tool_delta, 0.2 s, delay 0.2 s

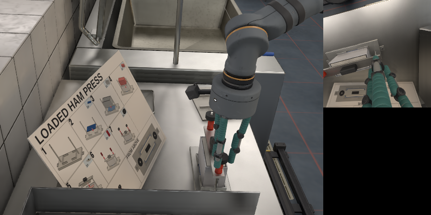R 168 564 678, -3 100 -1, 49 1 -87, 30. Base. Camera 706, 3 54 84, 100 -5 0

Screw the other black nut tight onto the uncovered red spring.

R499500500497499408511 B500500500
